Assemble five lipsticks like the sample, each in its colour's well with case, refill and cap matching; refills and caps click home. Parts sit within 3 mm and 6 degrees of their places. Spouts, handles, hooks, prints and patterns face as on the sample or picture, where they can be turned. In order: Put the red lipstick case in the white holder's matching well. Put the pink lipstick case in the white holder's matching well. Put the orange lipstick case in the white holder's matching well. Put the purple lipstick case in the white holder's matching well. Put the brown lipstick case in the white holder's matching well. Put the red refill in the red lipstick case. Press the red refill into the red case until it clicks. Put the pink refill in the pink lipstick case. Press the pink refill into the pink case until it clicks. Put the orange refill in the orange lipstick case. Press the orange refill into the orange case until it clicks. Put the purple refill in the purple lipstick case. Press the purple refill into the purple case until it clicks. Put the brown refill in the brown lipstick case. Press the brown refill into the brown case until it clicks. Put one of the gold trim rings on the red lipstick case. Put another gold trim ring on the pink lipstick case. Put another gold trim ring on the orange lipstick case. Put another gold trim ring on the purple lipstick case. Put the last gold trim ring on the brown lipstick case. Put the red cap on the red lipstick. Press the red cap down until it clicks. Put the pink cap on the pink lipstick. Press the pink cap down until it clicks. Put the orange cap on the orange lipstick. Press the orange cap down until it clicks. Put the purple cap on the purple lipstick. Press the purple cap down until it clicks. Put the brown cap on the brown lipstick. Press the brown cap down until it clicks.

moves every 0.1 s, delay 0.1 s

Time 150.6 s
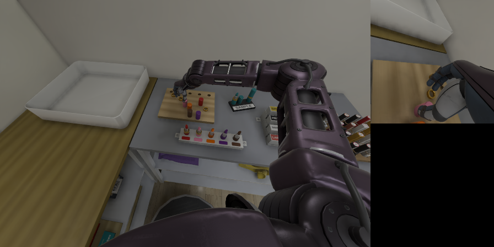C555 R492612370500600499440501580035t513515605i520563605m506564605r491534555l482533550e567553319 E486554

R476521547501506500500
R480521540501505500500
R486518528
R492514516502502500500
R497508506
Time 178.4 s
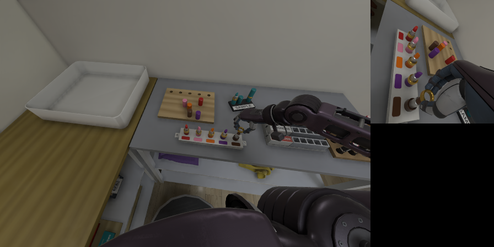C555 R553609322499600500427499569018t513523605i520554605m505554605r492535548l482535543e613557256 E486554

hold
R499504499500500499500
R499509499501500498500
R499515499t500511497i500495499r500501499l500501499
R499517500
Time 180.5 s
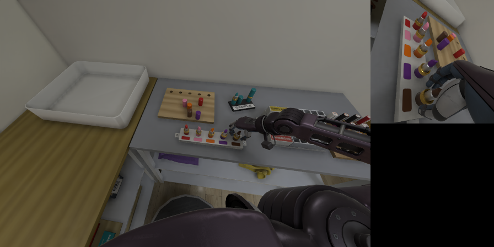C555 R554622322501600501427500569034t512516605i521562605m506563606r492535549l481535544e612557259 E486554

Rr500500503l501498503
R499499500r500500502l501499503
R499494500l500500501
R499487500r500500501l500500501
R498477500r500500501l500500501
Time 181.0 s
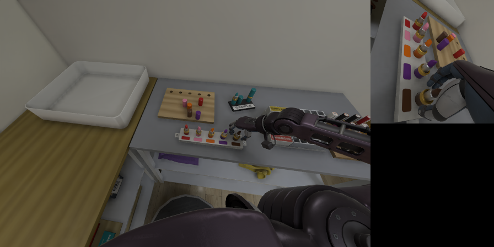C555 R554621322501600501427500568035t512516605i520563605m506563606r492534554l482533549e613557259 E486554

R497470502
R490470512500502500500r500499501
R483476524500503500500
R475484537500505500500
R470491544499506500500
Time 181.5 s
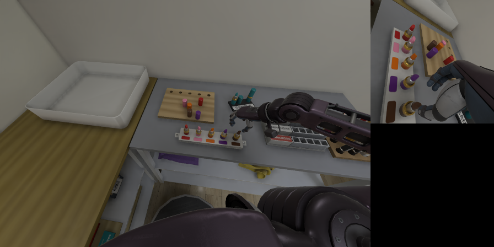C555 R550608326501600501429500570034t512516605i520563605m506563606r492534555l482533550e612556262 E486554

R467497547499507500500
R467501547500507500500
R467504547501507501500
R467506547501507501500
R467508547500507500500e463490546
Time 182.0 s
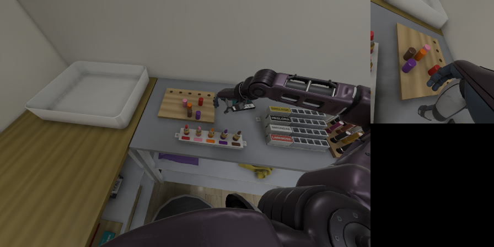C555 R536607348501600500437501577034t512516605i520563605m506563606r492534555l482533550e602552289 E486554

R468509546500507500500e461491543
R472511542501507500500e464496535
R476513535501506500500
R483512524
R490510514501502500500
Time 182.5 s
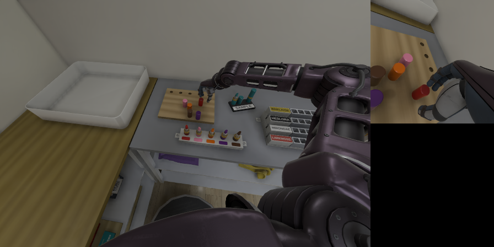C555 R521612370500600499446501584034t512516605i520563605m506563606r492534555l482533550e584550309 E486554

R496506505
R499502501
hold
hold
hold
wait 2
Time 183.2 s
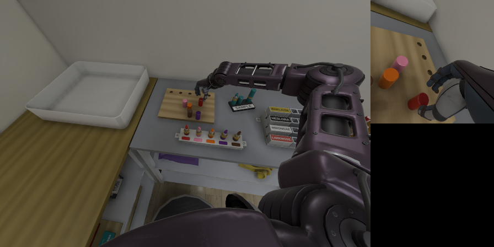C555 R519615374500600500447500585034t512516605i520563605m506563606r492534555l482533550e580552312 E486554

R500499498
hold
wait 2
R499503499
R499508499
R499515499
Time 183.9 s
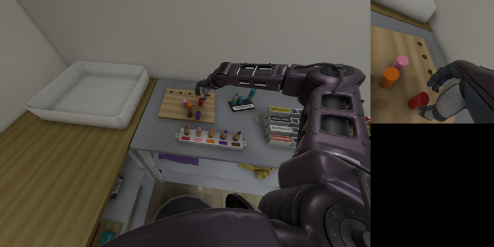C555 R519616373500600500447500585034t512516605i520563605m506563606r492534555l482533550e580552312 E486554

R500519499
R500518499
R499513499
R499506499
R499502499
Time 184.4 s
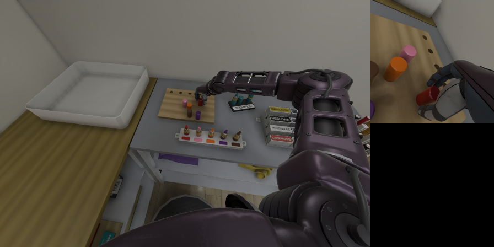C555 R519624373500600500447500585034t512516605i520563605m506563606r492534555l482533550e579556312 E486554

hold
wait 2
Rt500506500i500495500m500494500
hold
Rt500506500i500494500m500494500
Rt500505500i500494500m500494500
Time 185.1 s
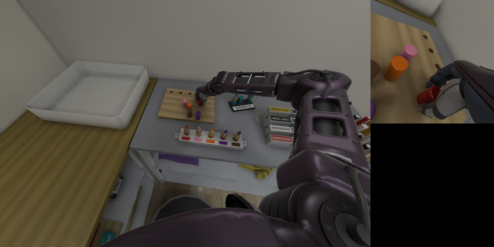C555 R519624373500600500447500585025t512521605i520558605m506558606r492534555l482533550e579556312 E486554

Rt500505500i500494500m500494500
Rt500500499i500494500m500498500
Rt501505499i500498500m500497499
Rt501512497i500497499m499495498r500500498l500500499
Rt502519495i499494498m499492497l500500498
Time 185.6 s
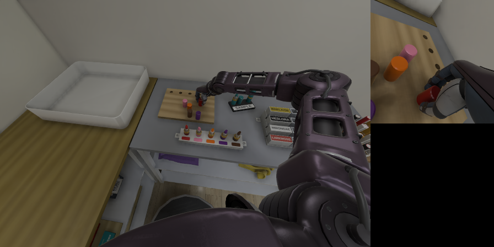C555 R519624373500600500447500585019t512522605i520553606m506554606r492534555l482533550e579556312 E486554

Rt502519494i499492497m499491496r500500497l501500498
R499496499i498491497m500490496l501501498
R499491498i498490497r500500498l501501498
R497483493500498500500r500500498l500500498
R493475484500496500500r500500498l500500498
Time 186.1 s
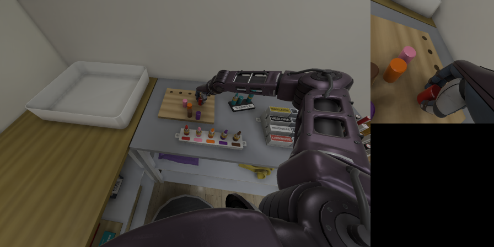C555 R519622373500600500447500585016t512525604i520553606m505554606r492534552l483533546e579555312 E486554

R488472472500493500500
R483473461500489500500i499491497r500500498l500500498
R480477454500487500500e511487491
R479480450500486500500e509487492
R478485448499486500500r500501499l500501499
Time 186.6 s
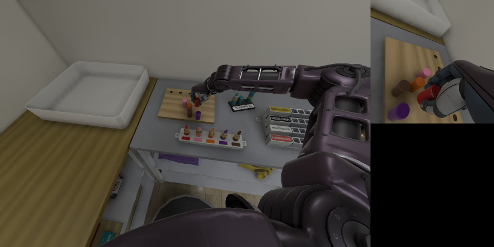C555 R512609357500600501434500576016t512524605i520553606m505554606r492533549l482533544e584550308 E486554

R478488448499485500500
R479492451499486500500
R480496455500487500500r499501499l500501499
R484501464499490500500
R489504476499493500500
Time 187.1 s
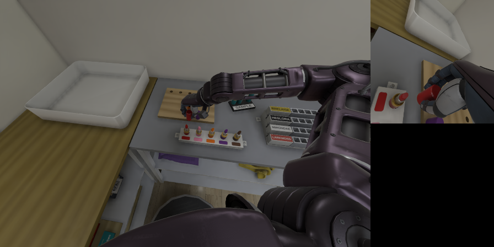C555 R502605334500600501419500559016t512524605i520553606m506554606r492535548l482535543e586547307 E486554

R494505488
R497503495500499500500i498491497r500501499
hold
hold
hold
R500500499500500501500
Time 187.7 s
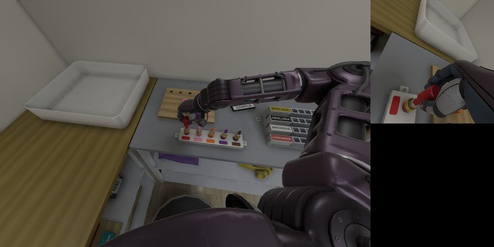C555 R500606329500600500417500555016t512524605i520553606m506554606r491536547l482535542e585548308 E486554

R501501499501500502500
R501504499
R500505499
R499506499
R499506499
